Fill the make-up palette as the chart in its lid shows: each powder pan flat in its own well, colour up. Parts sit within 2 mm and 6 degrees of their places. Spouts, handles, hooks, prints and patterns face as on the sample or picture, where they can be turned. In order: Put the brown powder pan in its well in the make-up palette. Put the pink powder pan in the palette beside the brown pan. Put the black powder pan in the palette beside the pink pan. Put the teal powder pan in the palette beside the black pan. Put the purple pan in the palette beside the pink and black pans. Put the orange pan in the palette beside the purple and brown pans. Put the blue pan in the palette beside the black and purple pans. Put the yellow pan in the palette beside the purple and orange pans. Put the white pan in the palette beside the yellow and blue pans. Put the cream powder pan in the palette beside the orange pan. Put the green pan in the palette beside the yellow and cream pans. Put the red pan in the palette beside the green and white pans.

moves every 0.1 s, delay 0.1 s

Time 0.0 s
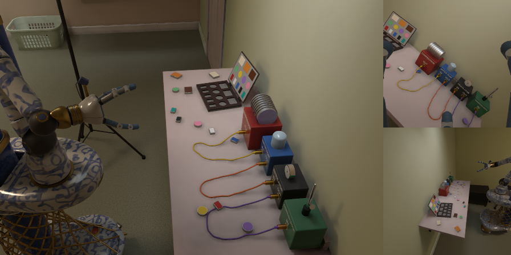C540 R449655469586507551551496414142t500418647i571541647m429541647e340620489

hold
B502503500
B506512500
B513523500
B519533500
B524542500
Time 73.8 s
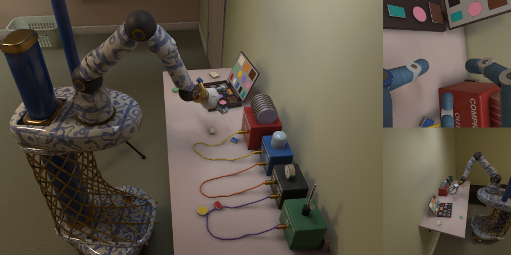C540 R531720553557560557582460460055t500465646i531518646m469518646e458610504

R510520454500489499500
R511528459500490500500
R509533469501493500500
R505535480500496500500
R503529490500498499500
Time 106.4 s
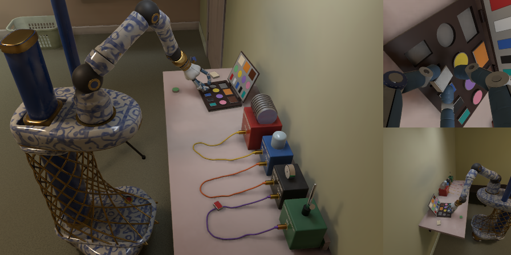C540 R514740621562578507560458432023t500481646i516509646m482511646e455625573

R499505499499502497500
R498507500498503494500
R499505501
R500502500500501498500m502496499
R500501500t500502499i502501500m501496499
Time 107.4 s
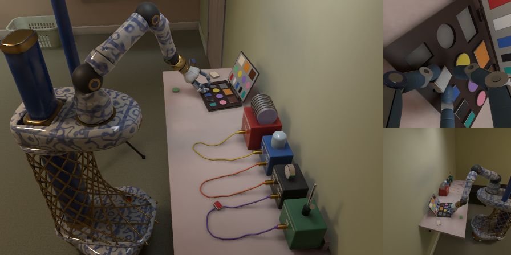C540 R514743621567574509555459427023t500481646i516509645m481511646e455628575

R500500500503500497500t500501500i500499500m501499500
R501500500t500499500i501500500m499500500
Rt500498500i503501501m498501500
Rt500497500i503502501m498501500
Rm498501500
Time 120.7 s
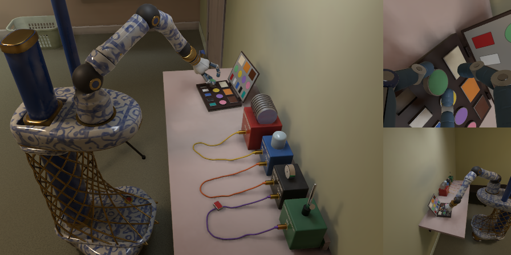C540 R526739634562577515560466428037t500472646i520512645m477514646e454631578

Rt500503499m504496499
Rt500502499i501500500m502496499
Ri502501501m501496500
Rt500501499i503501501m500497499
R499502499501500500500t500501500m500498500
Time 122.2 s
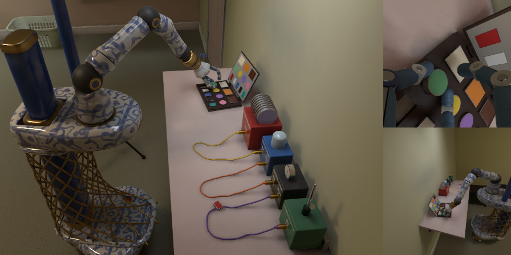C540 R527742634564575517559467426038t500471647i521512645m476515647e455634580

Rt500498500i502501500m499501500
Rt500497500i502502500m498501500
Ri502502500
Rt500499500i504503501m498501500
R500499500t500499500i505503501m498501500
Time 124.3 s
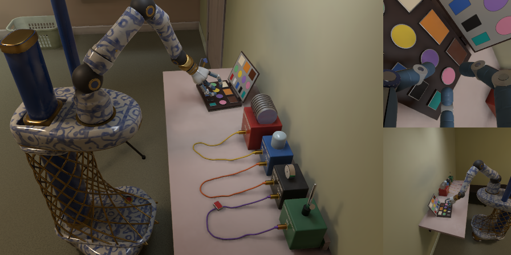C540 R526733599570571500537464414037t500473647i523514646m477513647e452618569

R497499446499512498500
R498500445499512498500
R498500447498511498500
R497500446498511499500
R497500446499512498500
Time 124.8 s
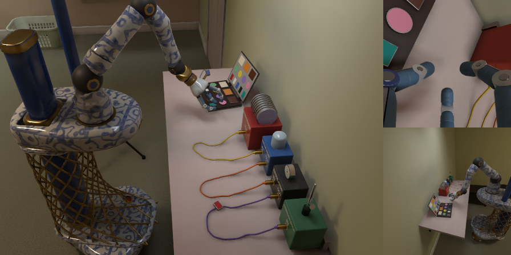C540 R525732569571568483516461410039t500473646i524514647m476514647e454614562

R498500446499512498500
R498500447498512498500
R498501446498512498500
R498501447499511498500
R497501446499511498500
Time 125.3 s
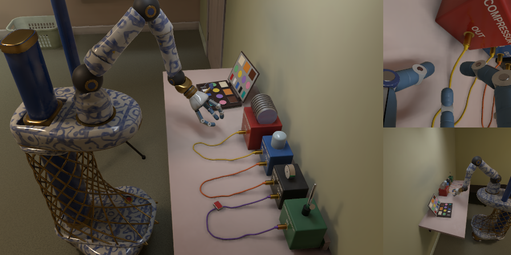C540 R523732540568565466495458409039t500473646i524514647m476514647e458613554

R497500447499511498500
R498500446498512498500
R498500445498512498500
R498501447499511498500
R497501447499511498500
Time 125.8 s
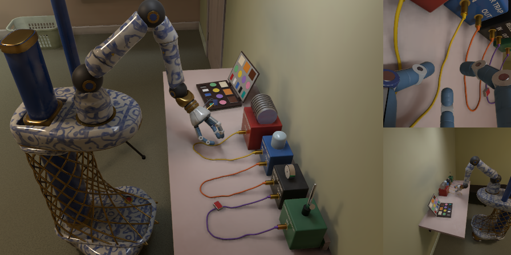C540 R522733509562562451474457413039t500473646i524514647m476514647e463615544

R498501446499512498500
R498502446499512498500
R498502447499511498500
R497502447498511498500
R497504446498511498500
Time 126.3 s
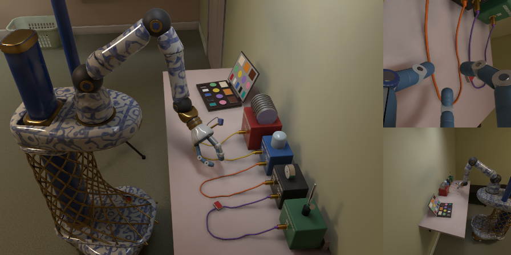C540 R521734480552559438455457422039t500473646i524514647m476514647e468619532

R498505447499511498500
R498506447499511498500
R498509452499510498500
R498512458499509498500
R499514471499506499500
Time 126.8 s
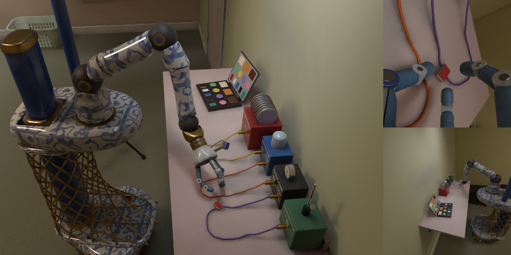C540 R520737451540556427438458434039t500473646i524514647m476514647e474627520

R500514484500503499500
R499508494500502499500
R499503499
hold
hold
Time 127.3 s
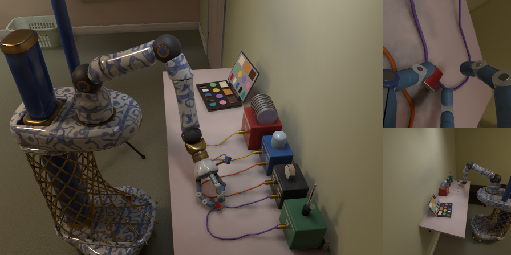C540 R519743442535554424433458439039t500473646i524514647m476514647e477633516

R501503500
R501506501500499500500
R501507501
R500507500t500502500i497498500m502498500
R500505500i497498499m503498499
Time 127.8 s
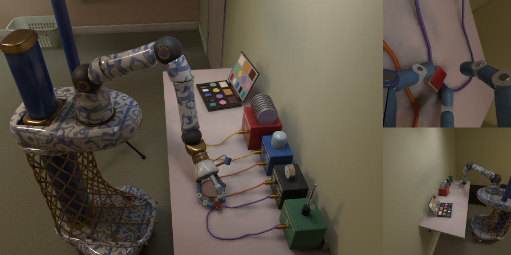C540 R520745442536554424433458438039t500473646i524514647m476514647e478635515

R500503500t500503499i495497498m505497498
R500502500t500503500i497498500m504498500
Rt500504501i497498501
R500501500t500503501m502499501
Ri500499500m500500501
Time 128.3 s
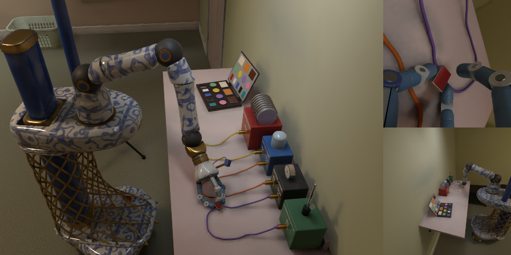C540 R520747442536554424433458438029t500477646i519511646m481511646e478637515

Rt500504498i495497498m505497498
Rt500505498i493496497m507496497
hold
Rm504496498
hold
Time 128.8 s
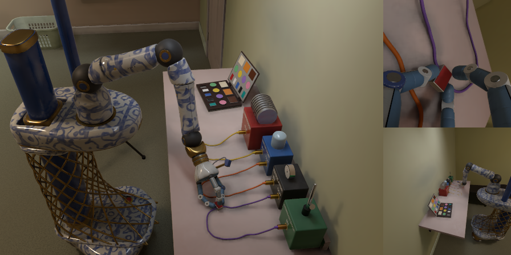C540 R520747442536554424433458438020t500480646i513507645m484511646e479637515

R500497500
R500494500
R500490500
R500488500e497491506
R499487500
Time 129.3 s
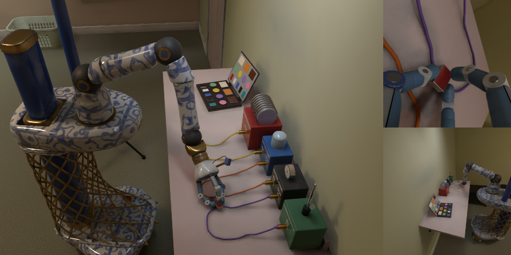C540 R520744442536554424433458438019t500480646i512507644m484511646e478635515

R500488500m502495499
R500493500
R500498500
hold
hold
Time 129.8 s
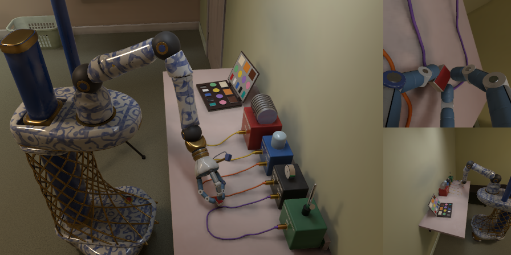C540 R520740442536555424433458438019t500480646i512507644m483510646e476631517

R499493505500499501500
R499486513500498501500
R499484527500495501500
R498486540500492502500
R498490548500491503500
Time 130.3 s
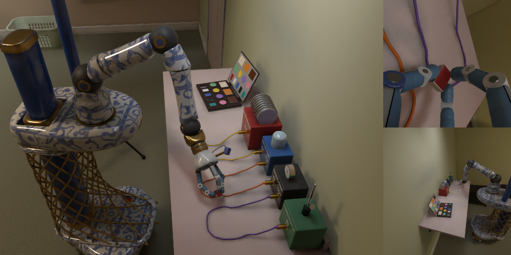C540 R519735448539555426437457435019t500480646i512507644m483510646e474626520

R498493552500491503500
R498495552499491503500
R497496553500490503500
R498497554500490503500
R498498553500490503500
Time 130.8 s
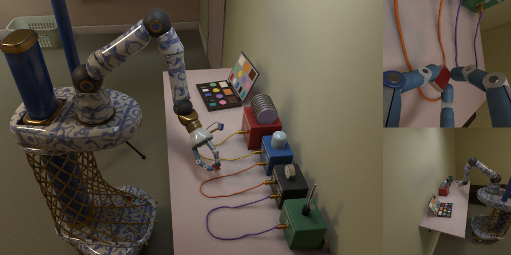C540 R518731477548557434452454425019t500480646i512507644m483510646e468618534

R498499552500490503500
R497499553500490503500
R498499553500490502500
R498500553500490503500
R498500553500490503500
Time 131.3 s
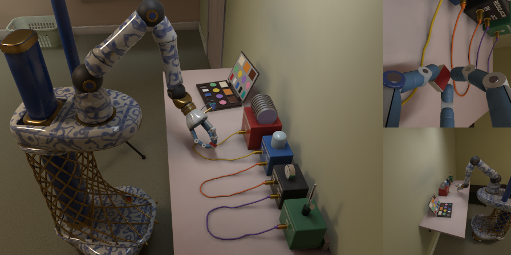C540 R517730506557559444469452418019t500480646i512507644m483510646e462614546

R498499553500490503500
R498500553500490503500
R498500552500490503500
R498500552500490503500
R498500554501490503500
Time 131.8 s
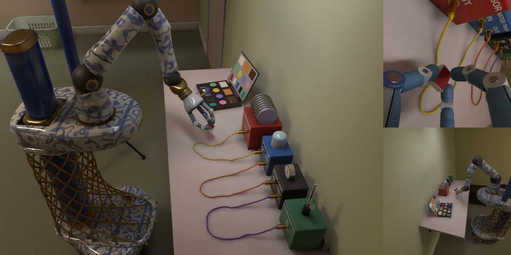C540 R516730535564563455488450414019t500480646i512507644m483510646e455612557

R497500553501490502500
R498499553500490502500
R498500553500490503500
R498500552500490503500
R498500553500489503500
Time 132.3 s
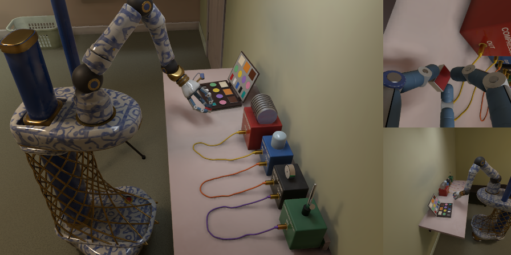C540 R514731565568566467507450414019t500480646i512507644m483510646e450613565

R498500553500489503500
R498501553500490503500
R498502552501490503500
R498502552501490502500
R498503553500489502500
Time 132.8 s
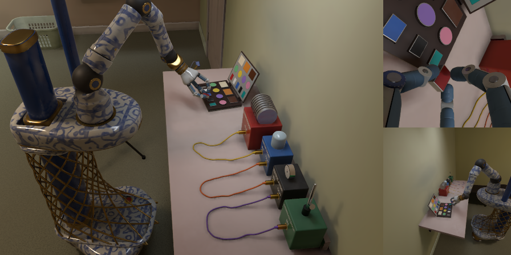C540 R513731594569570480526451417019t500480646i512507644m483510646e448617572

R498504552500489503500m503494498
R498506551501490503500
R499509547501491502500
R499511541500491502500
R499514529500494502500
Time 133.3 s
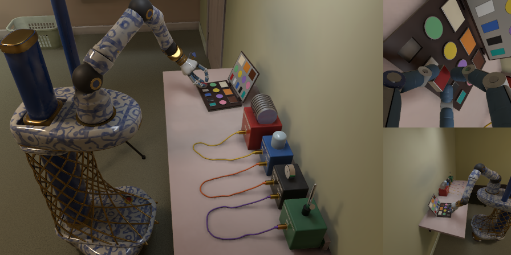C540 R512735623568573493543452423020t500480646i512507644m483509646e448626580

R500514516501496501500
R500509506501498500500
R500502501
hold
hold
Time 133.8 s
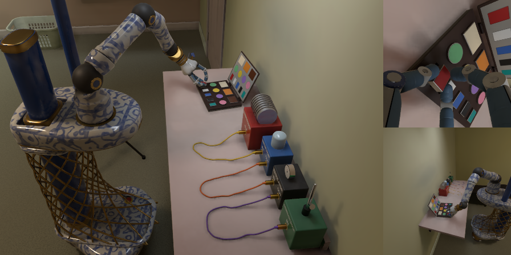C540 R511740631567574497549453426020t500479646i512507644m483509646e449632583

hold
hold
R500503499500497498500
R500506499501496497500e494501505
R499506499501497498500
R499504500
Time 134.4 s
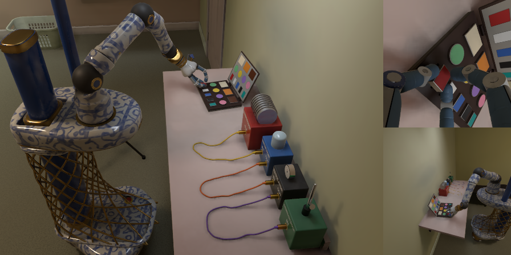C540 R512742631569573500550453428020t500479646i512507644m483509646e448632584

R500502501
R501501502501500500500
R502500500505500500500
R502501498510500500500m504496498
R502501497510500498500
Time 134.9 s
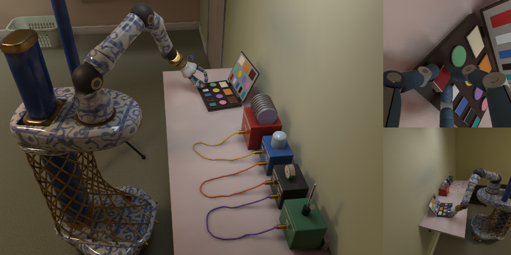C540 R512743631569572505550456425020t500480646i512507644m483509646e448632585

R501500498506500496500t500503499m503497498
R501500500503500497500t500501500m501499500
Rt500499500i501500500m499500500
Rt500498500i501501500m498500500
Rt500498500i502501500m498500500
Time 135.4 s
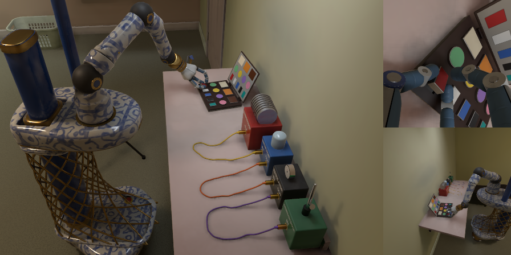C540 R513743631572569510549461422021t500479646i512507644m482510647e448631584

Rt500498500i503502500m498501500
hold
hold
Rt500498500i505503502m498502500
R500498499t500497500i507504502m497502500
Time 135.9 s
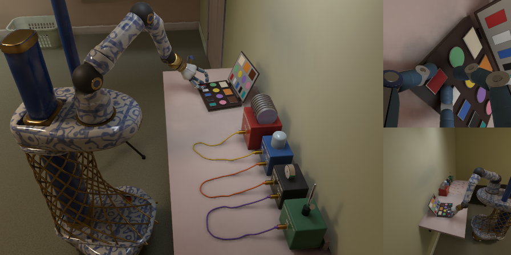C540 R513743631572569510549461422026t500476646i515509644m480511647e448631584

R500496499i507504502
R500497500
hold
hold
hold
R498493499500499500500t500494500i506503500m495503500
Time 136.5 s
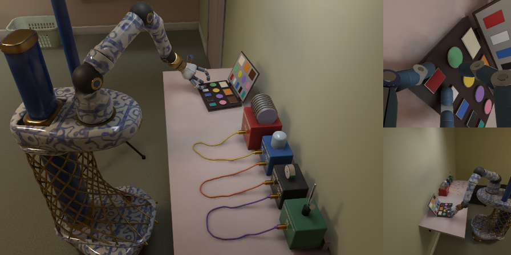C540 R513742631572569510549461422036t500474646i522513646m477513647e448631584

R495486498500499499500t500489500i510506500m490506500
R489478494501499498500t500488500i511506500m490506500
R482473491502498497500
R476470488502497495500
R473469487502497495500
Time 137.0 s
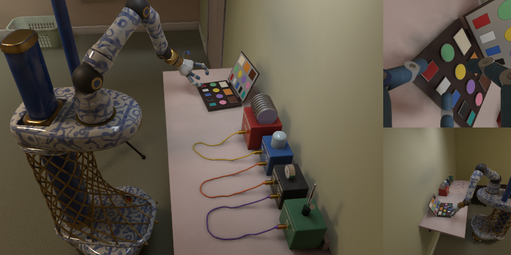C540 R508733629573567513550461423059t500462646i533518646m468519647e444622581

R474473488502497495500
R477479488502497495500
R483490491502498497500
R489499495501499498500
R495502498
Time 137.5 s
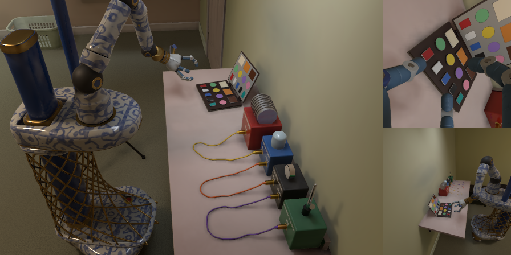C540 R495721622577560521551460424062t500461646i534519646m466519647e436610575

hold
hold
R500500500
hold
hold
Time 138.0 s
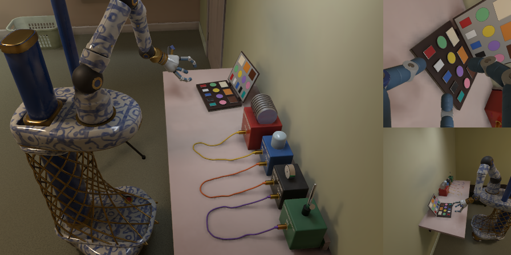C540 R494721622578559521551460424062t500461646i534519646m466519647e436610575

hold
hold
hold
hold
hold
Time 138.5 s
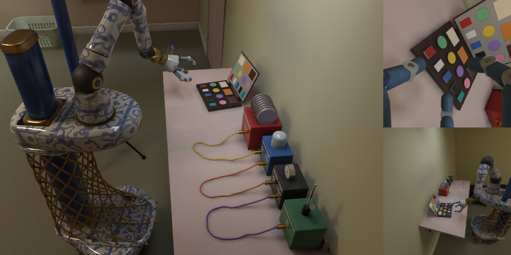C540 R494721622578559521551460424062t500461646i534519646m466519647e436610575

done
